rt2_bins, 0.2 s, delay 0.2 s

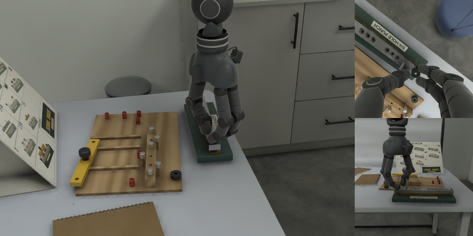R 666 96 71, -1 1 -100, -83 55 1, 14, tips 0 -19 177, 15 19 179, -15 15 177. Camera 504 907 553, 25 -84 -48, -96 -26 -3

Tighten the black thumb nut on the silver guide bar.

0 129 128 128 128 128 133 214 128 128 129 128 125 128 128 126 129
